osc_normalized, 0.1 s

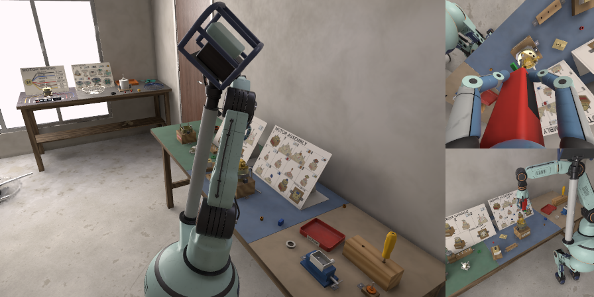R 122 492 316, 2 -4 -100, 72 70 -1, 39, tips 0 -28 146, 21 12 144, -26 17 146. Base. Camera -126 -756 865, 13 89 -43, 99 -14 1

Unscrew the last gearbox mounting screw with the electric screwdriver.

[-0.001, -0.002, 0.003, 0.000, 0.000, 0.000, 0.66, 0.000, 0.000, 0.000, 0.000, 0.000, 0.000, 0.000, 0.000, 0.000, 0.000, 0.000, 0.000]
